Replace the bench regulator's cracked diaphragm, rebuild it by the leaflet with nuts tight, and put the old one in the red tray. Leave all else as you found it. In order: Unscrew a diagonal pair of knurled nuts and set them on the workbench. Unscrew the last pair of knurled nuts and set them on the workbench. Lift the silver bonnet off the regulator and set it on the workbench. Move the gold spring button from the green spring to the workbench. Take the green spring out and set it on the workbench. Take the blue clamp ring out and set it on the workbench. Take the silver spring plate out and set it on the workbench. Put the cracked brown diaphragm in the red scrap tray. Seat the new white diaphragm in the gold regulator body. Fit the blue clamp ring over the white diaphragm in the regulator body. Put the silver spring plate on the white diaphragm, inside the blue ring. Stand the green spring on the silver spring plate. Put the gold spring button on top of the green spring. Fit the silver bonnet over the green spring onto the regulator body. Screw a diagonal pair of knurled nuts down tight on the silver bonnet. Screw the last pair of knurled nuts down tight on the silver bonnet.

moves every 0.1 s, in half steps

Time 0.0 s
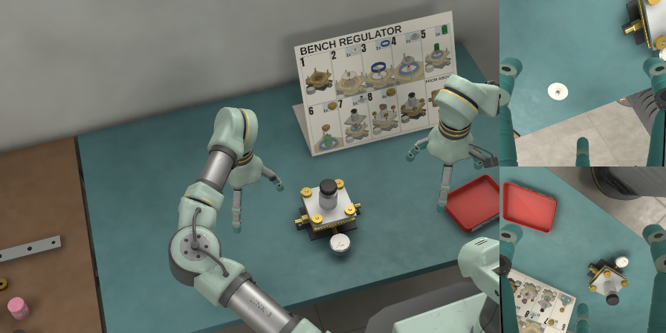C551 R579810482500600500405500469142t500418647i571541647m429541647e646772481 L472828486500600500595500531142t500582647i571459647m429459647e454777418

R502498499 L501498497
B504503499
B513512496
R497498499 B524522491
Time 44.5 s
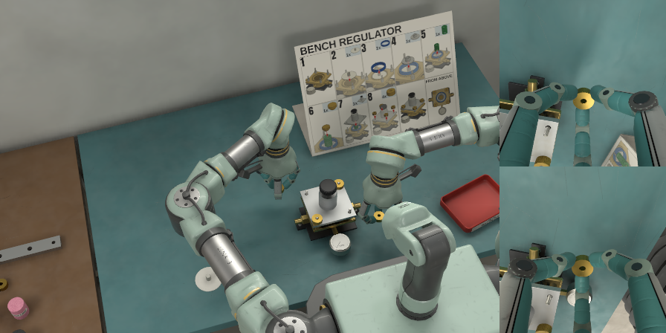C551 R551861491500600500495500400018t500482645i515508645m485508645e618793500 L489861515500600500417500555019t500518645i515493645m485491646e446801460

R541556486500540500500 L458556510503540501500t500491496i488505494m512508493
R525540490500538500500 L476540504503538501500t500493497i490504495m510506495
R511522495502528499500 L488522501
L496508498500514500500
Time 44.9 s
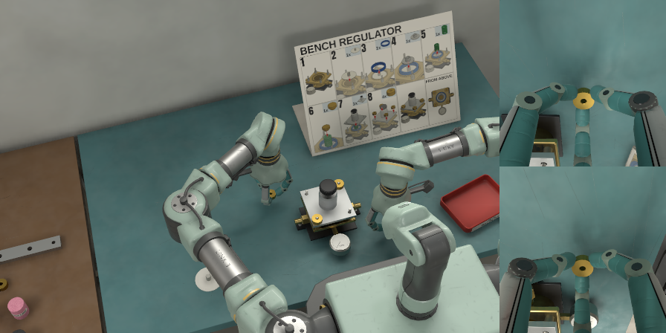C551 R555868490500600500477500403018t500482645i515508645m485508645e624800498 L485867516500600500428500569019t500518645i515493645m485491646e444805458

hold
R501498497500502500500 L501498497500502500500
R501498497i486493493m516493492
hold
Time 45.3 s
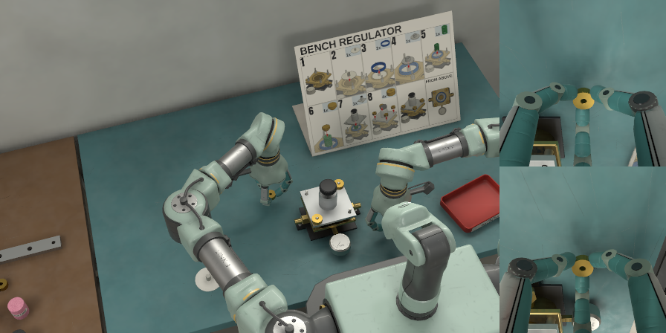C551 R555868490500600500474500403018t500482645i515508645m485508645e624801498 L485868516500600500429500571019t500518645i515493645m485491646e444805458

R501504497 L501504497
R501516497 L501516497
R501528497 L499528498
R499534498 L499534498
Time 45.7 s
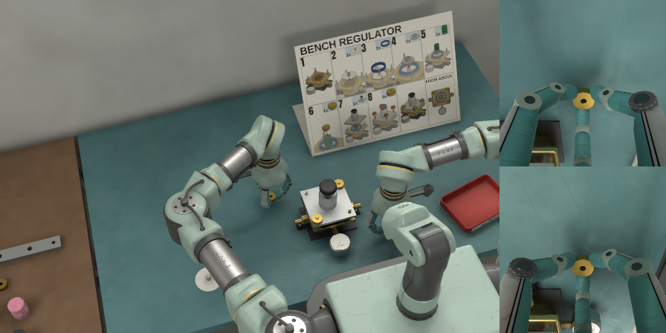C551 R555871490500600500474500403018t500482645i515508645m485509645e624802498 L485871516500600500429500571019t500518645i515493645m485491646e445806458

R500530500t500505498i492496497m508496496 L500530500t500497499i495502498m505503498
R501520497t500499500i499500500m501500500 Lt500501500i499500500m501500500
R501508497t500498500i501501500m499501500 L501508497t500501500i501499500m499499500
Rt500497500i502501500m498501500 Lt500502500i502499500m498499500
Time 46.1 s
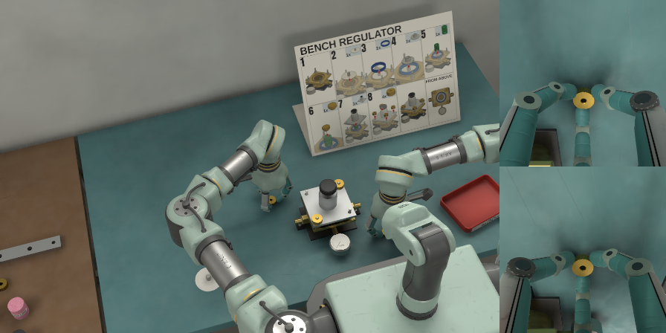C551 R555875490500600500474500403022t500480645i517509646m484509646e623805498 L485874517500600500429500571022t500520645i516493646m484490646e445809458

Ri502501500m498501500 Lt500503500i503498500m497499500
Ri502501500 L501498497
R499496498500502500500t500501500 L501496497500502500500t500501500i503498500m497498500
R501492497500508500500t500501500i502501500 L501492497500508500500t500501500i503497500
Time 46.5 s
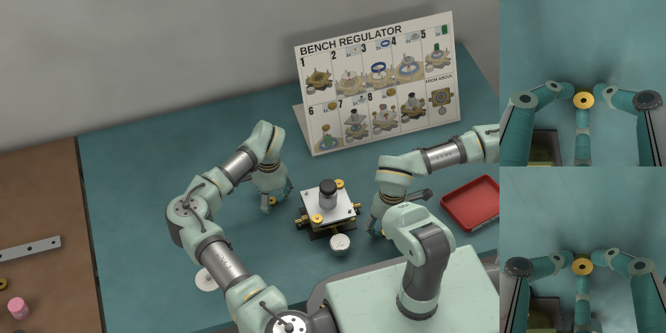C551 R555875490500600500474500403025t500479645i518509645m483510645e623805498 L485874517500600500429500571028t500523645i519491646m481489646e445809458

R501484497500514500500 L501484497500512500500
R501476497500516500500t500498500i502502500m498501500 L501474497500516500500t500501501m498499500
R498460501500518500500t500497500i503502500m496502500 L501460494500516500500t500503501i502498501m497499500
R495442506500518500500t500496501i503502501m496503501 L504448492500516500500t500503501i502498501
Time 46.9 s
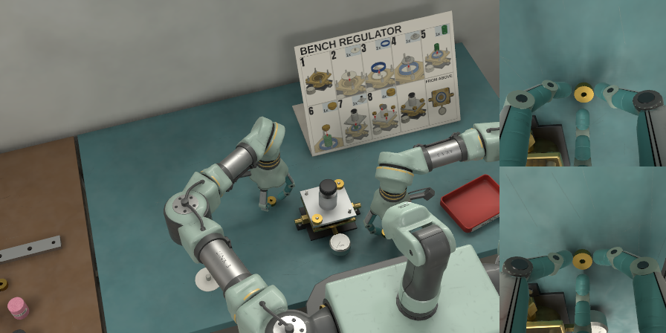C551 R555871490500600500465500406030t500477645i521511646m480511646e624804498 L485870516500600500436500577034t500525646i522488646m478487646e445807458

R484424523501518502500t500496501i503502501m496502501 L511430480500516500500m498499500
R469408543500518500500t500497501 L523414462500516500500
R452402565500518500500 L536406443500516500500e485454493
R438406582500518500500 L546406427500516500500
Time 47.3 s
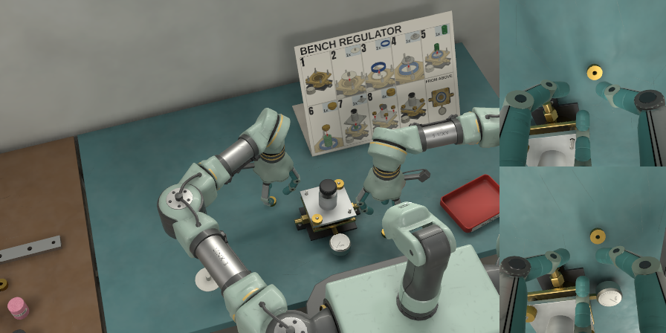C551 R550857497500600500456500410036t500474646i523513646m478513646e621796499 L489858511500600501443499582037t500526647i523487647m477487646e443799457

R426418593500518500500 L557416417500516500500
R416432597500518500500i500501500 L565424411500516500500
R412450588500520500500 L573438408498516501500
R411472569503520501500 L580452408497516499500
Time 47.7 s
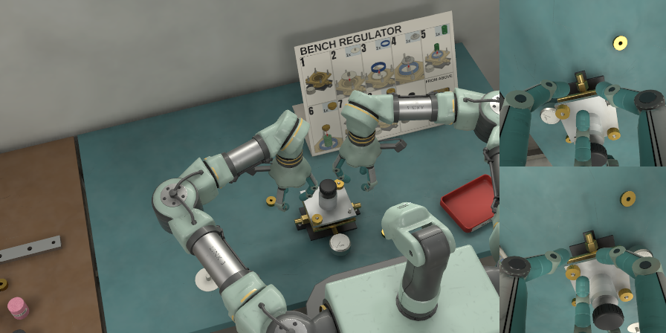C551 R536847512500600499447499415036t500474646i523513646m477513646e608788501 L499846497500600501450499587037t500526647i523487647m477487646e441793456

R424492541503518501500 L581474424497516499500
R444506514503518501500 L574496449499518498500
R466510497501516502500 L561512475500518500500
L543520495500516500500
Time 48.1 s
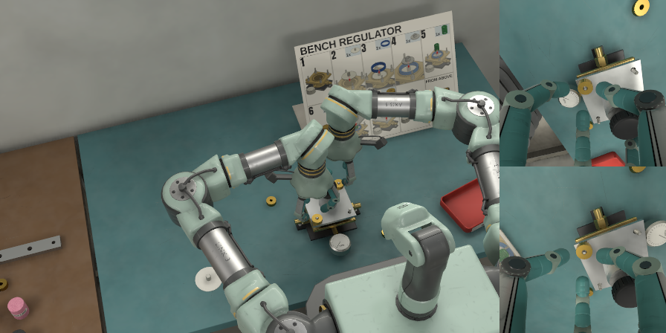C551 R527847516500600500439500421036t500474646i523514646m477513646e597788501 L510845489500600501459499591037t500526647i523487647m477487646e446792460

L524518503500514500500
L512510504
hold
L502500499
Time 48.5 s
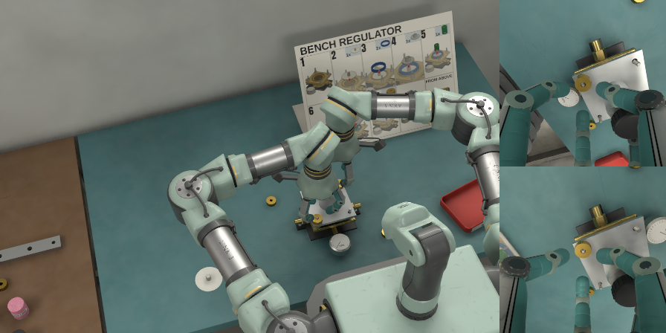C551 R527848515500600500438500422036t500474646i523514646m477513646e596789501 L513847490500600500463500593037t500526647i523487647m477487646e449793461

hold
hold
R503508498500512500500 L499508498500512500500
R503520498500524500500 L499520498498524501500
R502538496500534500500 L501536497498534501500
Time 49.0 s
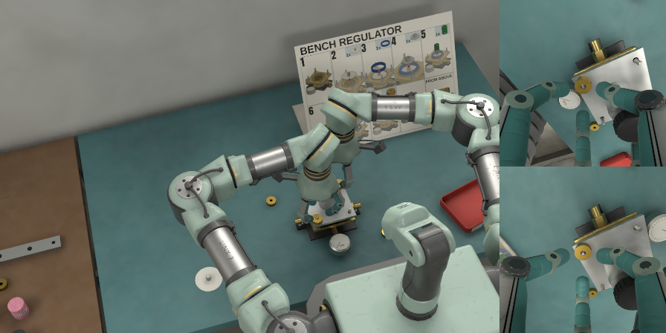C551 R527850515500600500432500426036t500474646i523514646m477513646e596790501 L512849490500600500470500595037t500526647i523487647m477487646e449794461

R501546497500538500500t500503500i497498500m503498500 L502546499500538500500t500496500i496502500m503502500
R501544497502540499500t500504500i496497500m504498500 L502544499500540500500t500495500m504502500
R501532497500538500500m504498500 L501534497500540500500t500495500i495503500
R501518497500534500500t500504500i496498500m504498500 L501518497500534500500t500495500i495503500m504502500
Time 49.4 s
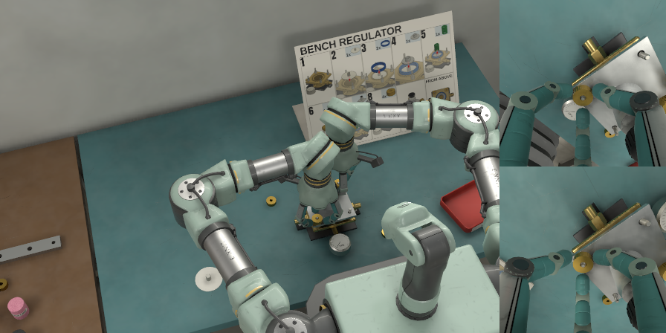C551 R527857515500600500418500442028t500478646i519511646m481511646e596796501 L513856490500600500491500600028t500521647i519489647m480489646e449797461

R501506497500518500500t500504500i496498500m504498500 L501506497500518500500t500496500m504502500
R502500499500470500500t500504500i496498500 L501500497500470500500m504502500
R502500499500416500500t500502500i497498499m503498499 L501498497500416500500t500498499i497502499m502501499
R501500497500376500500t500505498i492495496m509495496 L501498497502374499500t500493496i491505495m507504496
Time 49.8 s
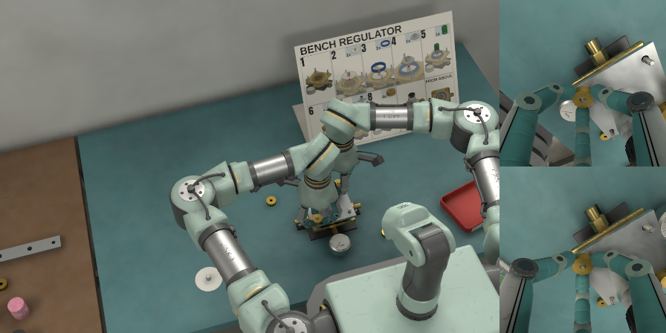C551 R527857515500600500431500428021t500481646i515511646m484509646e596796501 L513857490500600500473500596022t500519647i516491647m484490646e449798461

R501500497502360499500t500510495i486490492m515492492 L501498497500360500500t500487493i485508491m513508492
R502498499502374499500t500513494i485488491m516492491 L501498497500374500500t500486493i483508490m514509492e502544499
R502498499500404500500t500509496i490490494m512495494 L502496499500404500500t500491496i487504494m510508495
R500498500500470500500t500503499i497497499m504498499 L502496499500470500500t500498500i496501499m503503499
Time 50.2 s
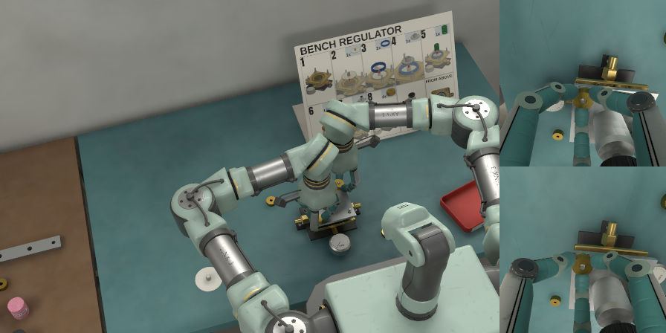C551 R527857515500600500488500401019t500482646i514511646m485508645e596792501 L512857490500600500420500560018t500517645i515494645m485490645e449804461

R500498500500536500500t500499500i501501500m499500500 L502496499501536502500t500502500i501499500m499500500
R502498499500594500500t500497500i502501500m498501500 L502498499501594502500t500503500i502498500m498499500
R502498499500628500500t500499500i500501500m499499500 L502498499500628500500t500500499i500499500m500500499
R502498499500644500500t500499500i500501500m499499500 L501498497500644500500t500501500i501500500m500499500
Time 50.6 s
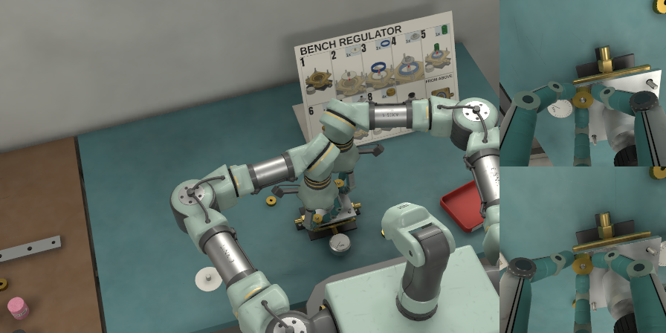C551 R527857515500600500444500417023t500480646i516512646m483509646e596793501 L513857490500600500456500590023t500520646i517492646m483489645e449801461

R502498499500634500500t500499501i502499501m499501501 L501496497500634500500t500499501i500498501m500501501
R501498497500558500500t500503499i497496498m504499498 L501496497500558500500t500497499i494502498m503503499
R501498497500468500500t500508497i490492495m511495495 L501496497500468500500t500491497i487506494m510508495
R501498497502396499500t500513494i484490491m516490491 L501498497500396500500t500489495i485508492m513508493e500538500
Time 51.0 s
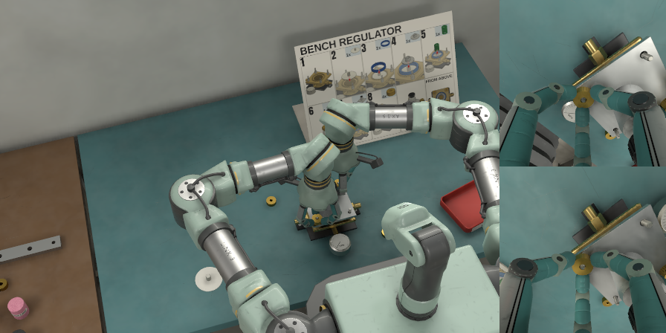C551 R527857515500600500424500435020t500482646i515510645m485508645e596796501 L512857490500600500481500598019t500518646i516493646m485491645e449797461

R502498499501362502500 L502498499500362500500t500492496i488505494m509506495
R502496499501352502500m515492492 L502498499500352500500t500493497i489504495m508506496
R502496499500364500500t500508496i489493494m512495494 L502496499500364500500t500495498i491503496m506505497
R500496500500442500500t500503499i496498498m504498498 L502496499500442500500t500498499i497501499m502502499
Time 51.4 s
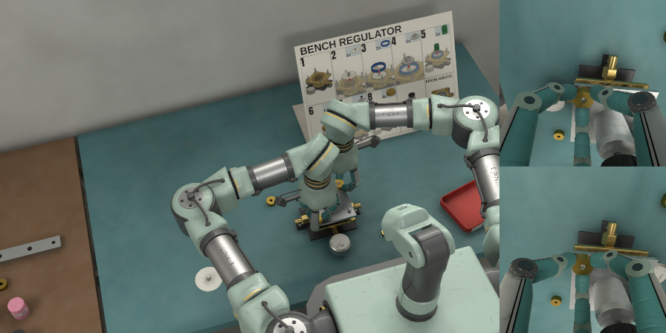C551 R527857515500600500491500400019t500482645i515510645m485508645e596792501 L513857490500600500419500558019t500518646i515492646m485490645e449804461

R499496498500532500500t500499500i501500500m499500500 L502498499500530500500t500501500i501500500m499500500
R501498497500604500500t500498500i502501500m498501500e497528502 L501498497500604500500t500502500i502499500m498499500
R501498497500636500500t500499500i499500500m500499500 L499498498500636500500t500500499i500500499m500499500
R502498499500648500500i499500500 L501498497500648500500t500499500
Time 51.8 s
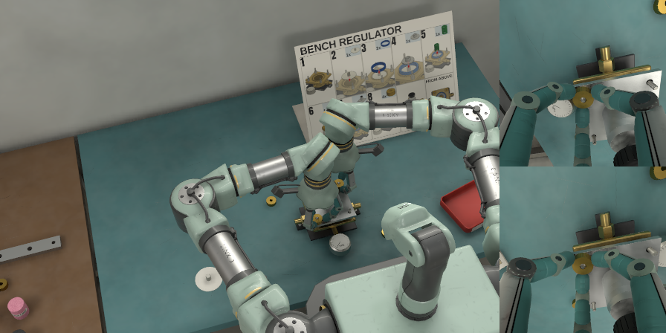C551 R527857515500600500445500417023t500480646i517511646m483509646e596794501 L513857490500600500456500590023t500520645i517491646m483490646e449801461

R502498499500636500500t500500501i500499501m500500501 L501498497500636500500t500501501i501498501m498499501
R501498497500560500500t500503499i496497498m504498498 L501498497500560500500t500497499i494502498m504504498e499492503
R501498497502470499500t500508496i489494494m511494494 L501496497500470500500t500491496i488507494m511507494
R501498497500396500500t500510496i486493493m513492493 L502498499502396499500t500489495i486508492m514508493
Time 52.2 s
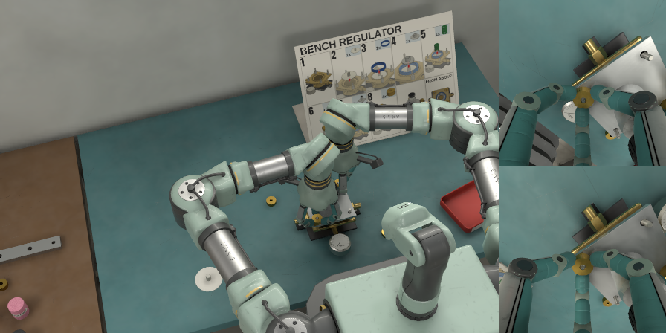C551 R527857515500600500424500435019t500482645i516509645m485508645e596797501 L512857490500600500482500598019t500518645i515492645m485491645e449797461

R501496497500362500500t500506497i490494495m510495495 L502496499502362499500t500492497i489505495m509505496
R502496499500352500500i491494496m509496496 L502496499502350499500i488505495m509506496
R502496499500364500500t500505498i493495497m508497497 L501496497500364500500t500494498i490504496m507506497
R502496499500440500500t500502499i497498499m503499499 L501498497500440500500t500498499i497502499m503502499
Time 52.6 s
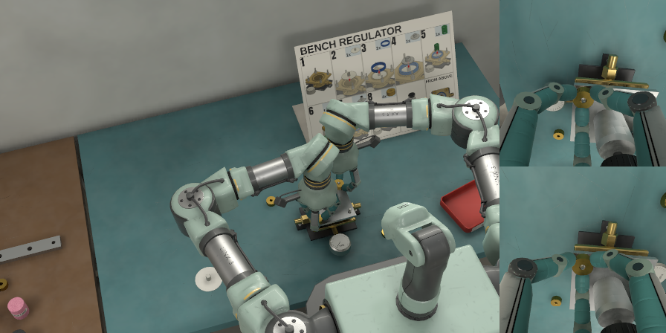C551 R527857515501600500490500400020t500482645i516509645m485508645e596792501 L513857490500600500419500558019t500518646i515492645m485491645e449804461

R502496499501530502500t500499500i500501500m499500500 L499498498500532500500t500501500i501500500m500500499
R501498497501604502500t500498500i501501500m499501500 L499498498500604500500t500502499i502499499m499499499
R501498497501638502500t500501500i499500499m500499499 L500498500500638500500t500499499i499500499m501500499
R501498497500648500500t500501500 L501496497500648500500i499501500
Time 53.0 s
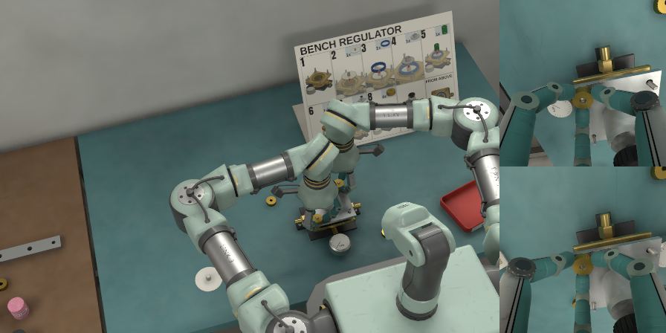C551 R527857515500600500445500417022t500481645i517510645m483509645e596793501 L512857490500600500456500590022t500519645i516491645m483490645e449801461

R501498497500636500500t500497501i502501501m498501501 L501496497501636502500t500500502i502498502m497499502
R501498497500560500500t500502499i496497499m505498499 L501496497501558502500t500499500i496502499m502502499e501490502
R501498497500470500500t500508497i488493495m512494495 L501498497500468500500t500494497i489506494m509506495
R502498499500396500500t500512494i484491491m516491491e493488500 L501498497500396500500t500489494i484509490m516509491
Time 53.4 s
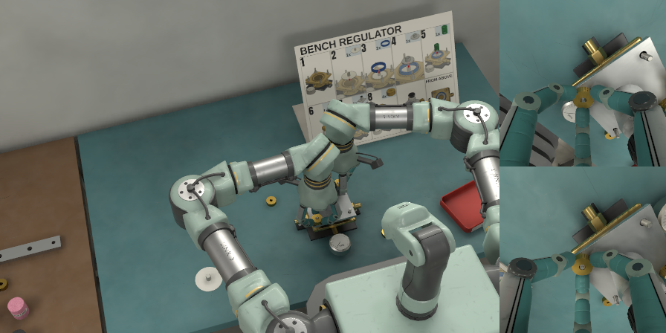C551 R527857515500600500424500435019t500482645i515509645m485508645e596796501 L512857490500600500481500598019t500518645i515493645m485491644e449797461

R502496499500362500500t500506497i491494495m510495495 L502498499500362500500i486507492m513508493
R502496499500352500500 L502496499500352500500
R502496499500364500500t500505498i493495496m507496496 L502496499500364500500t500493497i490504495m509506495
R500496500500440500500t500502499i497498499m503499499 L502496499500442500500t500498499i496501499m503502499
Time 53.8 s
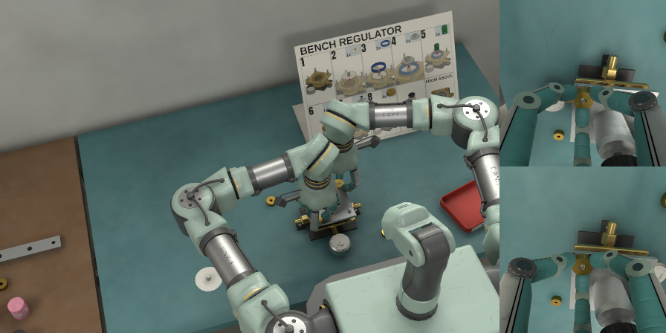C551 R527857515500600500490500400019t500482645i515510645m485508645e596792501 L512857490500600500419500558019t500518645i515493645m485491644e449804461

R500496500500530500500t500499500i501500500m499500500 L502496499500530500500t500501500i501500500m499500500
R500496500500604500500t500498500i501501500m499501500 L501496497500604500500t500501500i501500500m499500500
R502498499500638500500t500501500i499500500m501499500 L501498497500638500500t500499500i499501500m501500500
R503498498500648500500 L501498497500648500500i498501499
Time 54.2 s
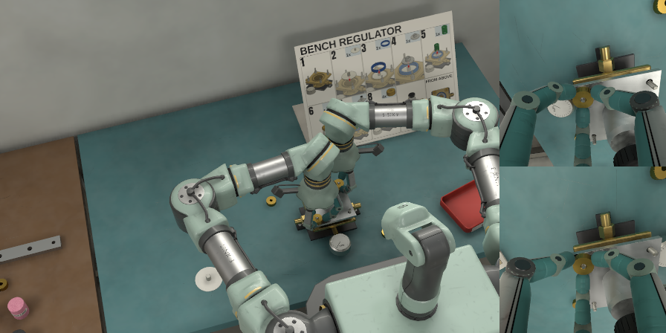C551 R527857515500600500445500417022t500481645i517510646m484509645e596794501 L513857490500600500456500590022t500519645i517492645m483490645e449800461

R502498496502636499500t500499501i498498500 L501498497500636500500t500499500i496500499m502501499
R501498497502560499500t500504499i491495496m508495496 L499498498500558500500t500494497i490505495m508505496
R501498497500470500500t500509496i485491492m514491492 L499498498500468500500t500489495i485510492m514509493e500516500
R502498499500396500500t500508496i488493493m512492493 L502496499500396500500t500494497i492507495m508505496
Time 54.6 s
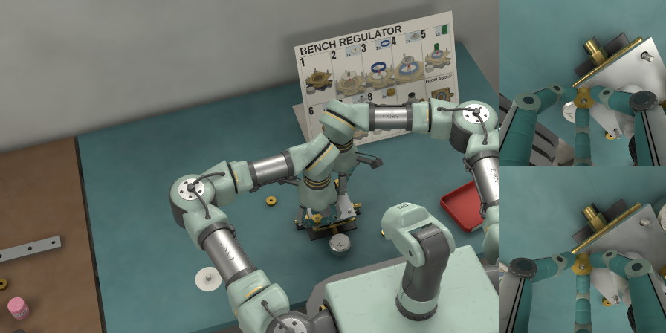C551 R527857515500600500424500435019t500482645i515509645m485509645e596796501 L512857490500600500481500598019t500518645i515492645m485491644e449797461

R502498499500364500500t500505497i492495495m508495495 L502496499500364500500
R502496499500362500500t500505497i492494495m509495495 L502496499501364502500t500494497i491506495m508505496
R500496500500376500500t500507497i490493494m511493494 L500498500501378502500t500492497i489507494m510506495
R500496500500414500500t500508496i488491493m513493493 L500498500501416502500t500491496i487508493m511508494
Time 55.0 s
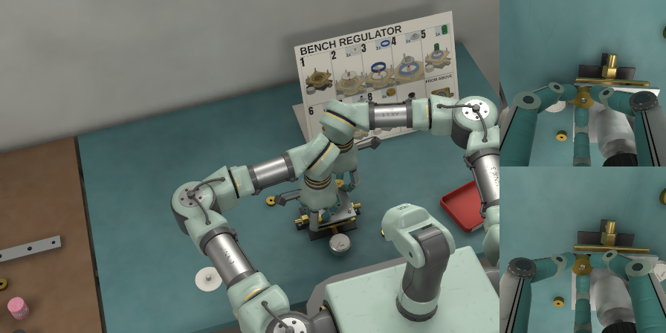C551 R527857515501600500486500401019t500482644i514509645m485509645e596792501 L513857490500600500421500562019t500518645i515493645m486490644e449803461

Rt500509496m514492493 L500498500502452499500t500490496i486508492m511509493
hold
L499496498
hold
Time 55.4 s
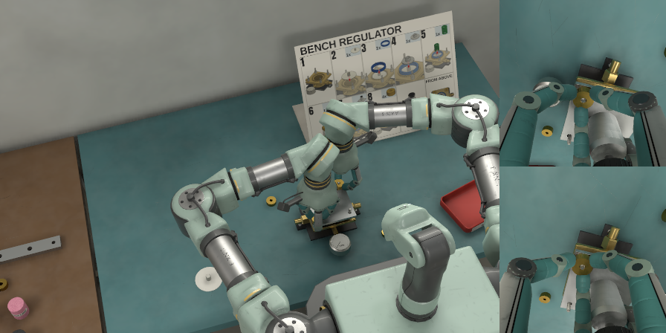C551 R527857515501600500499500400018t500482644i514509645m486509645e595791501 L513857490500600500413500550018t500518645i515493645m486490644e449805461

Lm510510494
R500496500501518502500t500504499i494495497m507496497 L499498498500520500500t500495498i493504496m505505497
R500496500501552502500t500499500i500499500m501500500 L499498498500554500500t500500499i500501500m501500500
R502496499501590502500t500498500i501501500m499500500 L499498498500592500500t500501500i501499500m499499500
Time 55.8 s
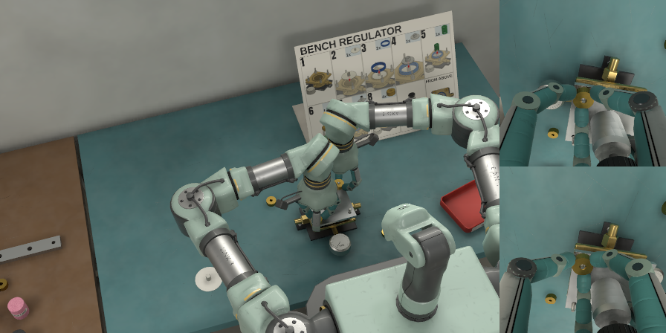C551 R527857515500600500485500401021t500481645i516509646m485511646e596791501 L513857490500600500422500562021t500519645i516492645m485489645e449804461

R502498499500622500500 L500496500500622500500t500501500i501500500
R502498499500640500500t500501499i498500499m501498499 L501498497500640500500t500499500i499501499m502501499
R501498497500648500500 L501496497500648500500i499501500e504464502
R501498497500600500500t500496502i501500501m499500501 L502498496500600500500t500501501i498500500m501502500
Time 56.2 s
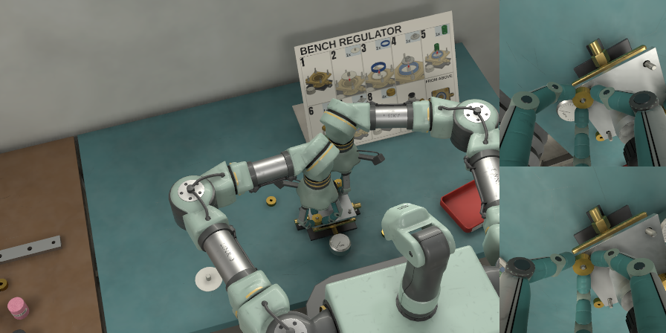C551 R527857515500600500422500437022t500481644i517510645m485511645e596795501 L513857490500600500485500599022t500519645i517491645m485489645e448798461

R501498497500512500500t500501501i494497498m505496498 L501496497500512500500t500496498i491504496m506505497
R501498497500428500500t500507498i488493494m511492494 L501498497500428500500t500490495i485508492m512508493
R501498497500376500500t500512495i484491491m515490491 L502498499500376500500t500493497i491506495m508505496
R502496499500356500500i486491492 L502498499501356502500
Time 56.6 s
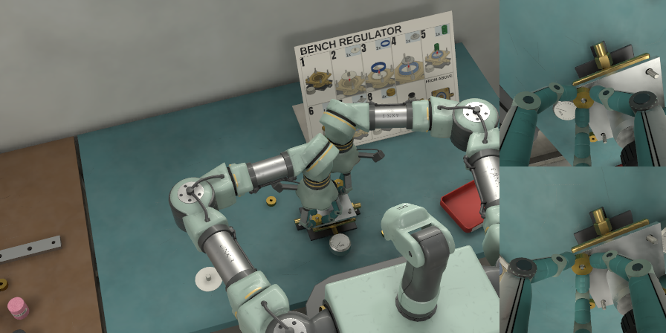C551 R527857515500600500446500416018t500482645i514509645m486508645e596794501 L512857490500600500454500589019t500518645i515493645m485491644e448799461

R502496499500350500500t500509496 L502496499501350502500i491505495m508505496
R502496499500398500500t500504498i494495497m507496497 L502498499500398500500t500497499i495502498m504503498
R502496499502486499500t500499500i501500500m500500501e496506501 L500498500500486500500t500500499i499500500m500501500
R500496500502572499500t500498500i502501500m499501500 L499498498500572500500t500501500i501499500m499500500e500486500
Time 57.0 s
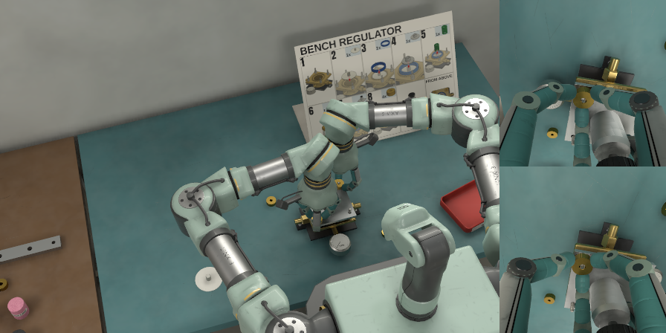C551 R527857515500600500488500401021t500481645i515510645m485509646e596791501 L513857490500600500420500561021t500519645i516492645m485490645e449804461

R502498499500624500500 L499498498500624500500m499500500
R502498499501646502500t500501500i499499500m501499499 L501498497500644500500t500503502i503497501m496499502
R502500499500650500500t500498502i503501502m498501501 L501498497500650500500t500500501i497501499m503502499
R501498497500602500500t500501500i496497499m504497499 L501496497500602500500t500494498i489505496m510506496
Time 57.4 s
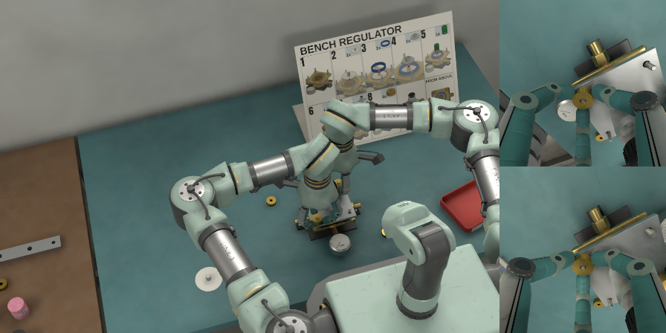C551 R527857515500600500422500437024t500479646i518510646m483510646e596795501 L513857490500600500485500599023t500520646i517491645m483491645e449798461

R501498497500514500500t500507497i489494495m511493495 L501496497500514500500t500487494i483510491m517510491
R501498497500428500500t500512494i484491491m516490491 L502496499500428500500m515508492
R502498499500376500500t500509496 L502496499500376500500i486509492
R502496499500354500500t500504498i492495496m510495495 L502496499500356500500
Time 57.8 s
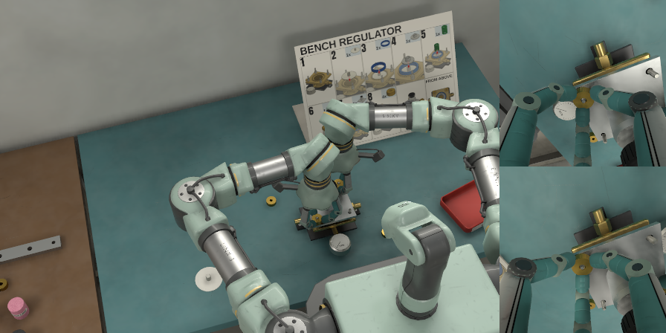C551 R527857515500600500445500416018t500482644i514509645m485508645e596795501 L513857490500600500455500589019t500518645i515492645m485491645e449799461

R502496499500350500500t500505498i492494496 L502496499501350502500i485508492
Rt500503499i496497498m505497498 L500496500501398502500t500495498i492504497m507504497
R502496499500486500500t500501500i499500500m501500500 L499496498501486502500t500501500i499500500m500501500
R500496500501572502500t500499500i501501500m499500500 L499496498500572500500t500502500i501499500m499499500e497488499
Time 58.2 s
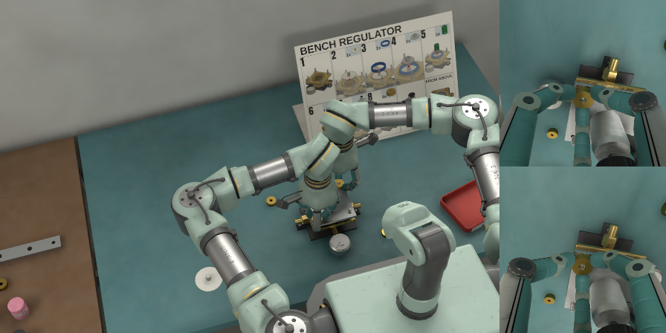C551 R527857515500600500488500401021t500481645i515510645m484509646e596791501 L513857490500600500421500561021t500519645i516491646m484491645e449803461

R502498499501624502500 L499498498500624500500m499500500
R502498499500644500500t500501499i499499499m501498499 L501498497500644500500t500499500i499501499m501500499
R501498497500650500500 L501498497500650500500m502501499
R501498497500602500500t500499501m502499500 L501496497500602500500t500502501i500501500m501500500
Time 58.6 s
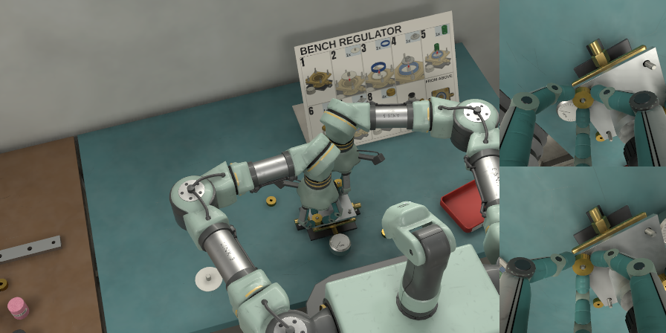C551 R527857515500600500422500437022t500481644i517510645m484510646e596795501 L513857490499600500485500599022t500519645i516490645m484491645e449798461

R501498497500514500500t500504499i491495496m509495496 L501498497500512500500t500497499i493505497m507504497
R502498499500428500500t500510496i486492493m515491492 L501498497500428500500t500491496i487508493m513507494
R502498499500376500500t500507497i491495496m510494495 L502498499500376500500t500493497i490506495m510506495
R502496499500356500500i492494496m511494494 L502498499500356500500
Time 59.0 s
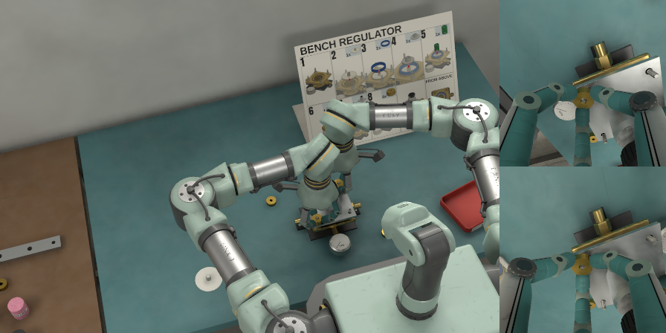C551 R527857515500600500445500416019t500482645i514510645m485509645e596794501 L512857490500600500455500589019t500518645i515493645m485491645e449799461

R502496499500350500500t500508497i491492495m512493494 L502498499500350500500i489504495m510506495
Rt500504498i495496497m506496497 Lt500497499i494502498m505503498
R502498499502486499500t500500499i499500500m501500500 L500498500500486500500t500499500i499500500m500501500
R500498500502572499500t500498500i501501500m499501500e500520500 L500498500500572500500t500502500i501499500m499499500
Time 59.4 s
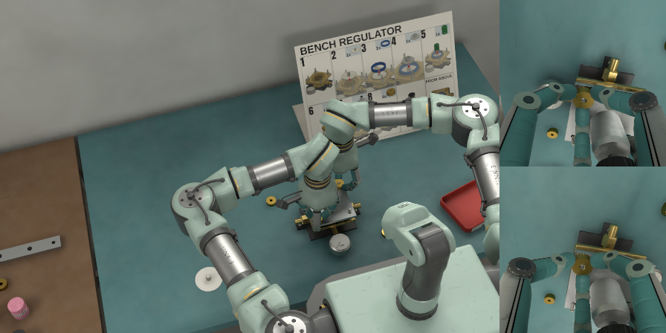C551 R527857515500600500488500401021t500481645i515510645m484510646e596790501 L513857490500600500420500560021t500519645i516492645m484491645e449804461

R500498500500624500500 L499498498500624500500
R502498499501644502500t500501500i499499499m501498499 L501498497500644500500t500499499i499501499m501500499
R502498499501650502500t500497501i501499500m500499500 L501496497500650500500t500498500
R501498497500602500500t500503499i494496497m507495497 L501496497500602500500t500502501i500499500m500501500
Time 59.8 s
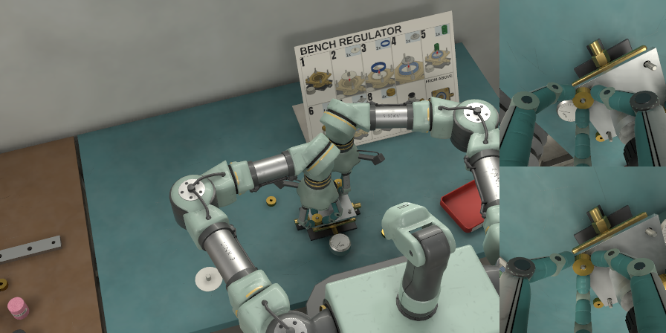C551 R527857515500600500422500437023t500480645i517510645m484510646e596795501 L512857490500600500485500599022t500519645i517491645m484490645e449797461

R501498497500514500500t500508497i487492494m513492493 L501496497502514499500t500497499i493504497m506504498
R501498497500428500500t500511495i484491492m516490491 L501498497500428500500t500491496i487507493m513507494
R502496499500376500500t500509496 L501498497500376500500t500493497i490505495m510505495e500542500
R502496499500356500500i487492493 L502498499500356500500t500495498
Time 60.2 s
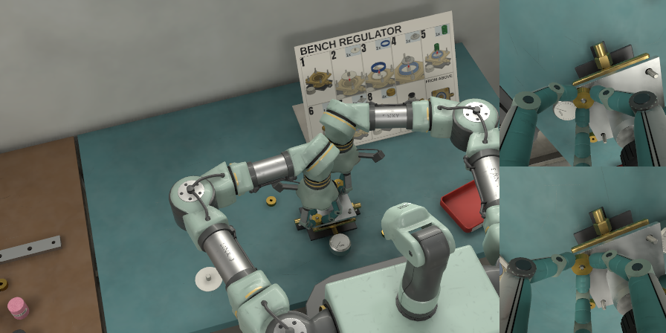C551 R527857515500600500445500416018t500482644i514509644m486509645e596794501 L512857490500600500455500589019t500518645i515493644m485491645e449798461

R502496499500348500500 L502498499500350500500t500494497i489504495m510507494
R502496499500396500500t500504498i494496497m508496496 Lt500497499i494502498m505504498
R500496500500484500500t500500499i500499500m501500500 L502496499500486500500t500500501i499500500m500500501
R500498500500570500500t500499500i501501500m499501500 L502496499500572500500t500501500i501499500m499499500
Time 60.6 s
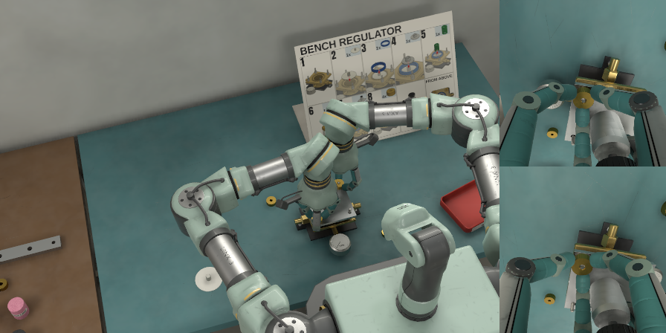C551 R527857515500600500487500401021t500481644i515509645m485510646e596791501 L513857490500600500420500560021t500519645i516492645m484491645e449804461

R500498500503624501500t500499500 L500498500500624500500
R502498499502644499500t500497503i503502502m496501501 L501498497500644500500t500498499i499501499m502500499
R502498499500650500500t500499501i497498499m503497499 L501498497500650500500
R501498497500602500500t500506498i489494495m510493495 L501498497500602500500t500499500i497501499m503502499
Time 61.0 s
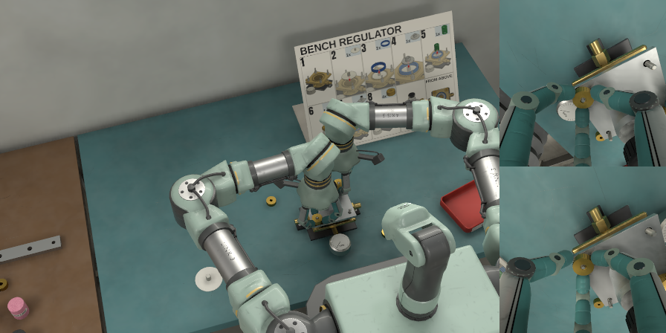C551 R527857515500600500422500437023t500479646i517509646m484510646e596794501 L513857490500600500485500599022t500519645i517491645m484490645e449797461

R501498497500514500500t500512494i483491491m517490491 L499498498500514500500t500495498i491505496m507505497
R502498499500428500500e497494499 L501498497500428500500t500489495i485508492m514508493e500528500
R502496499500374500500 L501498497502376499500t500493497i491505496m509505496
R502496499500354500500t500508496 L502496499503356501500
